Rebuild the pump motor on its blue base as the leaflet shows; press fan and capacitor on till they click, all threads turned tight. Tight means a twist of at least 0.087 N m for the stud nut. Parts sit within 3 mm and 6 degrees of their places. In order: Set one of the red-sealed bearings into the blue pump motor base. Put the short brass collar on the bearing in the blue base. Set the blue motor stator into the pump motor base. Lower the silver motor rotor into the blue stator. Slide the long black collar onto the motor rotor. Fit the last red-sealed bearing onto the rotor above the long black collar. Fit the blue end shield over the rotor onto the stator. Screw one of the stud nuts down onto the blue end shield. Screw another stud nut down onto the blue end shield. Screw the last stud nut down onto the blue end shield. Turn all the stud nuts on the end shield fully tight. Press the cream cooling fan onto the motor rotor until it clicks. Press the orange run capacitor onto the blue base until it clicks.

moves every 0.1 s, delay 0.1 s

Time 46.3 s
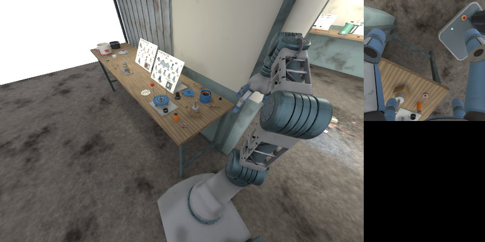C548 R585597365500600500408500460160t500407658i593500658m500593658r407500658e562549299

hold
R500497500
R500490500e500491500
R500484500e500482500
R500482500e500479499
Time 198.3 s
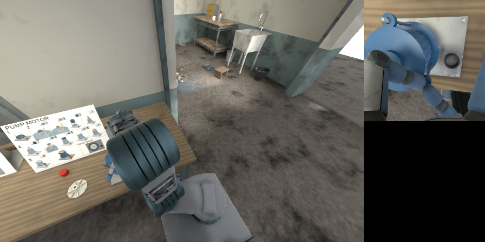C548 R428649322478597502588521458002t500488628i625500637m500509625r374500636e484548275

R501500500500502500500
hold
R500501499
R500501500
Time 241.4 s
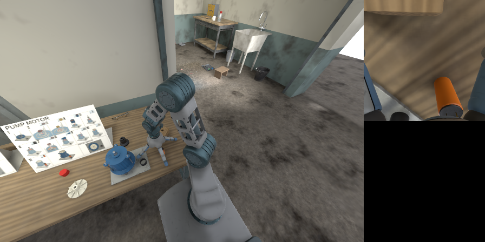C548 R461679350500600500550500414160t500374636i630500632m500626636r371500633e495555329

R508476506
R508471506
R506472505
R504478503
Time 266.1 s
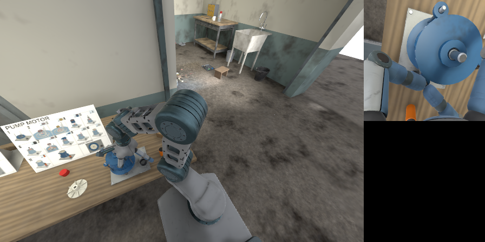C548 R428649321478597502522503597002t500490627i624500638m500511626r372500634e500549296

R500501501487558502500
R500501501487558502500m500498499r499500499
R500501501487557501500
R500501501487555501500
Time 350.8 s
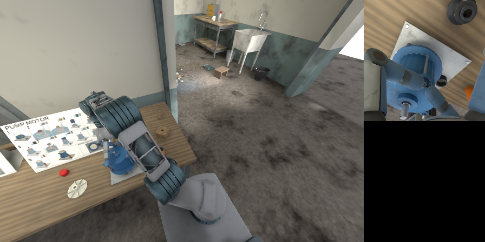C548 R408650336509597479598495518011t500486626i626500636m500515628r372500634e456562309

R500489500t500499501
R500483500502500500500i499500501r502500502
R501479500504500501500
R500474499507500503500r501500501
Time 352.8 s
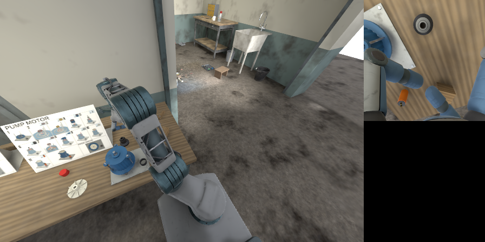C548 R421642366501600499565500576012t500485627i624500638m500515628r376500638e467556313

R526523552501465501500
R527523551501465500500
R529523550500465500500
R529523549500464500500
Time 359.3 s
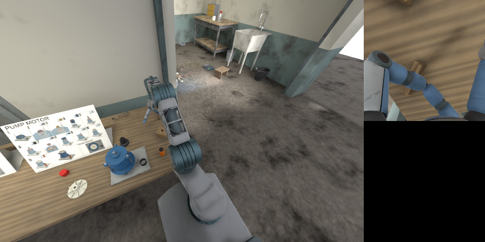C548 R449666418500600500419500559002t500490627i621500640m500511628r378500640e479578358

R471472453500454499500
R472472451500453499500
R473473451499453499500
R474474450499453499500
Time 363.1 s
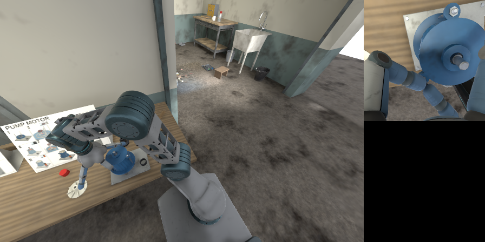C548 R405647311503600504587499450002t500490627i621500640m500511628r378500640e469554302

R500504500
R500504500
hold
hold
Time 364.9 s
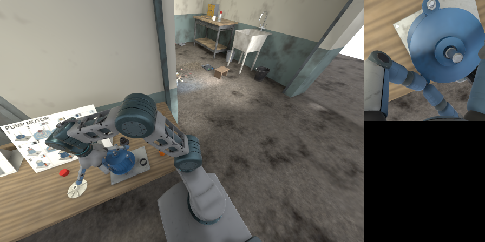C548 R406649311505600507562502422002t500490627i621500640m500511628r378500640e470559307

R499501500509558503500
R499501501510557503500
R499501501511557504500
R499501501511557505500e490506492
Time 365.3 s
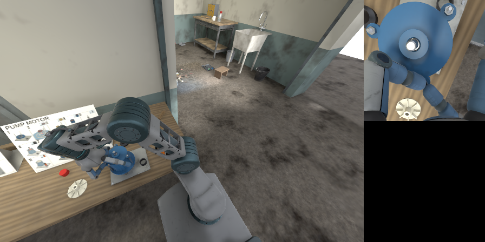C548 R406649311510598515484516403002t500490628i621500640m500510627r378500640e466559303

R499501501510557508500
R500501501509557509500
R500501501508557510500
R500501501507556510500
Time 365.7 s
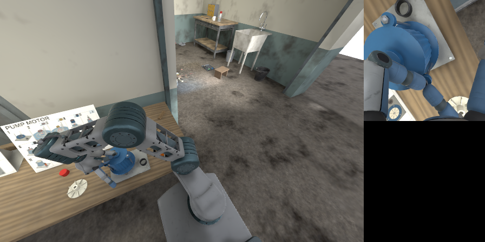C548 R406649311513597518416521449002t500489628i621500640m500510627r378500640e464561301

R500501501507556511500
R500501501508556511500e502505502
R500501501508556510500
R500501501507556510500i502500498r499500499
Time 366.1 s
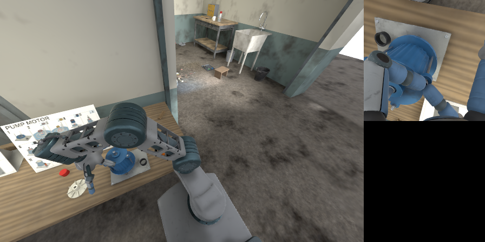C548 R406649311513597519404507529002t500490628i621500640m500510627r378500640e464562301

R500501501507556511500
R500501501508556511500t500502499i503500498
R500501501508556511500i503500497r499500499
R500501501507556511500r499500499
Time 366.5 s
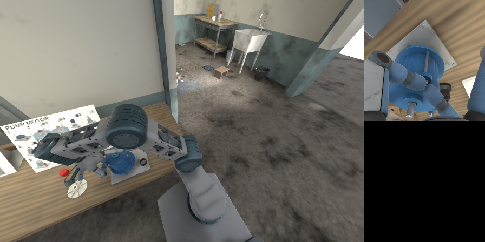C548 R406649311513597519456489589002t500490627i624500638m500511628r378500640e464563302

R500501502507556511500
R500501502507556510500
R500501501507556510500
R500501501508556511500e501511500
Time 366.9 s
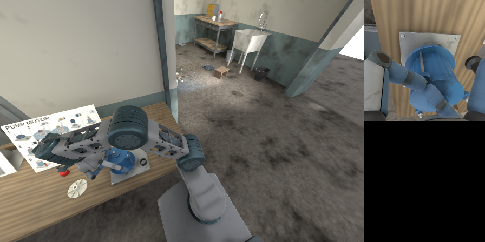C548 R406649311513597518536478590002t500490627i626500636m500511628r377500639e464565302

R501501501508556511500
R501501501507556511500
R501501501507556510500
R500501501508556510500e496518496
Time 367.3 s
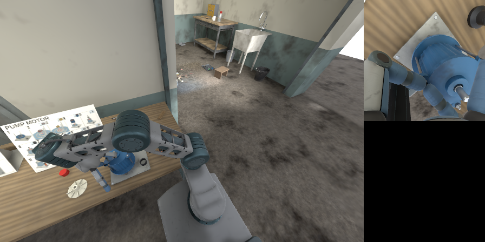C548 R406649311513598518593482532002t500490627i626500636m500511628r377500639e465569302

R500501501508556510500
R500501501508556511500
R500502501508556511500
R500502501507555510500
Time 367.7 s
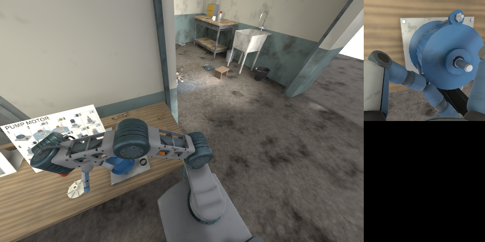C548 R406649311513597518588498452002t500490628i626500636m500510628r377500639e463576300

R500502500505538507500
R500502500502516502500
R500501501501503500500i501500499r499500499
Rm500497498
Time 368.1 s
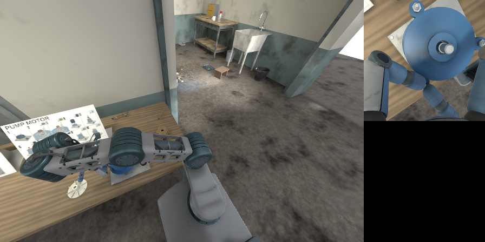C548 R406649311513598518558507419002t500489628i626500636m500510627r377500639e458583297

hold
Rt500501499m500498499
Rt500501500m500499500
Rt500498500i499500501m500502500r501500501
Rt500496500m500504500
Rt500495500m500505500
hold
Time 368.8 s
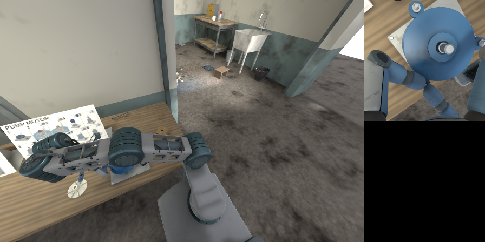C548 R406649311513597518558508419005t500488628i626500636m500512627r376500638e458583297

hold
Ri499500501r499500499
R500500500499491498500
R500499500496470494500i499500501
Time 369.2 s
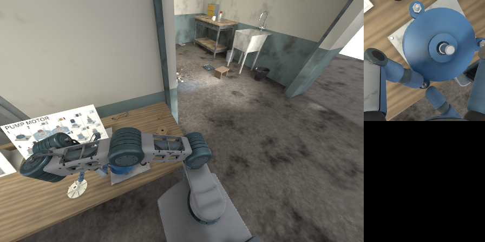C548 R406649311513597518559507420012t500484628i625500637m500515627r376500638e458583297

R500497500494453491500i499500501
R500497500493445490500
R500498500492444490500
R500498500492444490500
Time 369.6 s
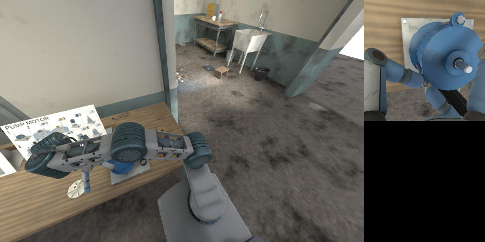C548 R406649311513597519596492475012t500484628i624500638m500515627r376500638e461579299

R500498501492445490500
R500499500492445490500
R500499499492445490500
R500499500492445490500
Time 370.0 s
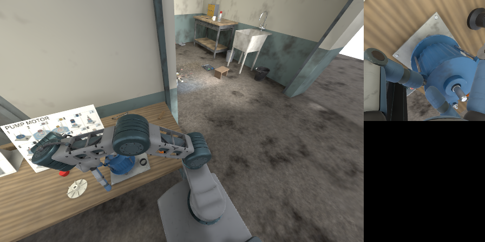C548 R406648311513597519582479553012t500484628i624500638m500515627r376500638e464573301

R500499500492444489500
R500500501493444490500
R500500500493445490500
R500500500492445490500
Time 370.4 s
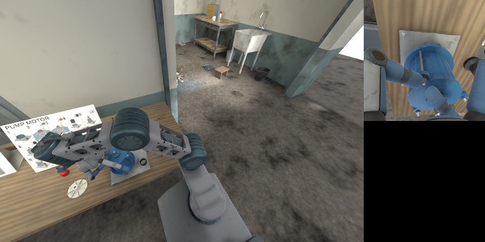C548 R406648311513597519513480597012t500484628i624500638m500515627r376500638e465567302

R500500500492444489500
R500500500493444489500
R500500500493445489500
R500499500492445489500
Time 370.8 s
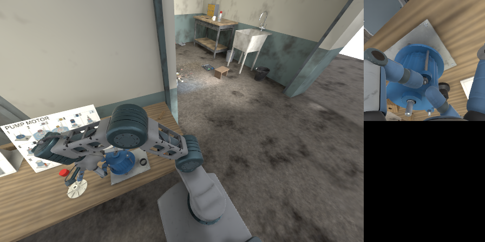C548 R406648311513597519436494576012t500484628i624500638m500515627r376500638e464564302

R500500500492444490500
R500500500493444490500
R500500500493444490500
R500500500493444489500
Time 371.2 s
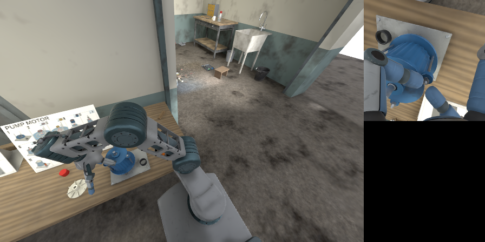C548 R406648311513597518401512505012t500484628i624500638m500515627r376500638e464562301

R501500500493444489500
R500499500493445489500
R500500500492445489500
R500501500492444490500
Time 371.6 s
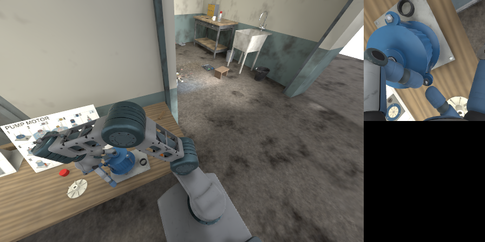C548 R406648311513597518431522431012t500484628i624500638m500515627r376500638e463561301

R501501500493444490500
R500501500493444490500
R500502499493444489500
R500502500493444489500
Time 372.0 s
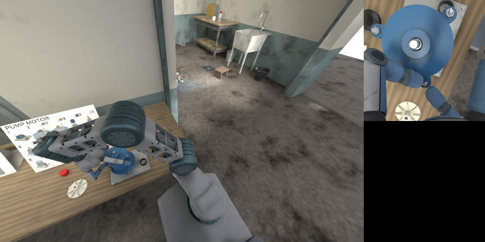C548 R406649311513597518507517402012t500484628i624500638m500515627r376500638e463560301

R500501500494453491500
R500500500496473495500
hold
hold
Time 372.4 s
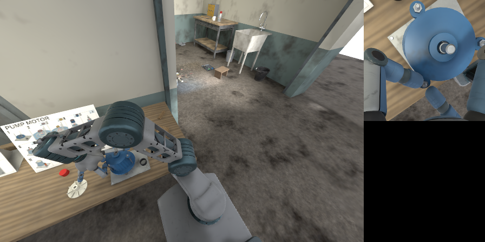C548 R406649311513597518559507420012t500484628i624500638m500515627r376500638e463560300

hold
Rt500504500m500497501
Rt500505500m500495501
Rt500505500m500495500
Rt500505500m500495500
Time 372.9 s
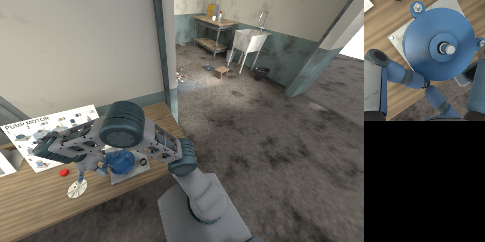C548 R406649311513597518559507419007t500487628i624500638m500513628r376500638e463560300

Rt500505499m500500499
Rt500502498i499500501m500497497r502500502
Rt500501497i497500502m500496496r504500504
Ri497500503r505500505
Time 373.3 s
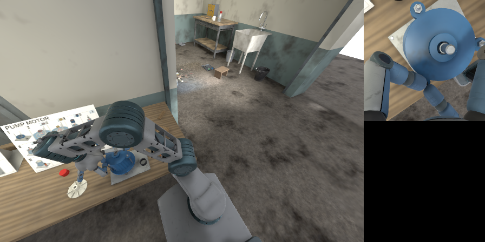C548 R406649311513597518558507419002t500491628i624500638m500512628r376500638e463560300

Ri496500504r505500504
Rt500502498i493500505r502500502
Ri504500496m500496497r496500496
Ri504500496r496500496
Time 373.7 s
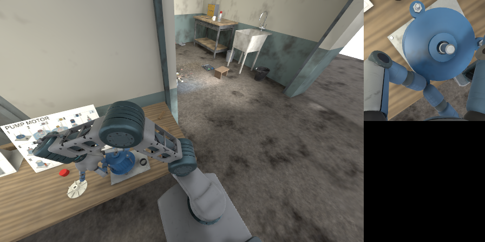C548 R406649311513597518558507419002t500490627i619500642m500511627r381500643e463560300

Ri507500494r496500496
Ri504500496r496500496
Rr496500496
hold
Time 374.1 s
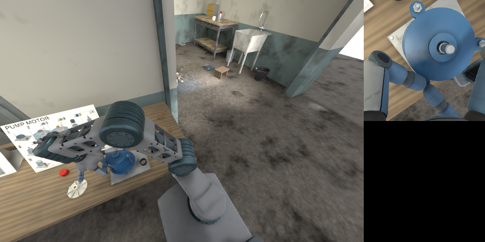C548 R406649311513597518558507419002t500490627i625500637m500511627r376500638e463560300

hold
hold
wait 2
R500500500503523505500e501502502
R500501500506545509500
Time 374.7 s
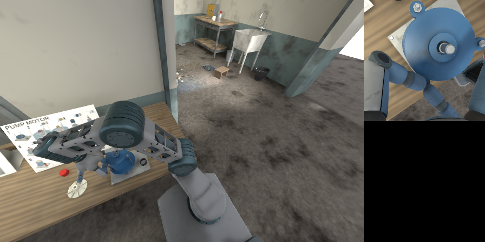C548 R406649311513597518558507419002t500490627i626500636m500511627r374500636e463560300

R500501500507555510500
R500501500508556510500
R500501501508556510500
R500501501507556511500e501503503
